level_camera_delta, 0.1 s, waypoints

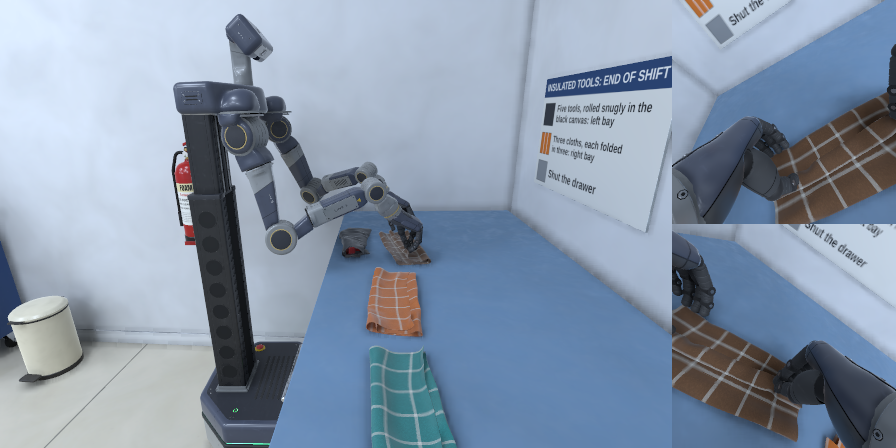R 219 419 1080, 2 99 16, 100 -4 6, 0, tips 16 43 125, 23 50 126, 3 49 127, -12 47 122, -27 49 110. L 225 414 1261, 4 99 -15, -100 3 -6, 40, tips 15 -20 124, 21 -74 125, 4 -74 126, -13 -75 122, -27 -77 110. Base. Camera 1282, -1 30 95, 100 4 0

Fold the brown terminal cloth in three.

R500500501500502500500t501516494i498490497m501493497r500501500l500501500 L500500499500500500499t500500500i500500500m500500500r500500500l500500500 B500500500
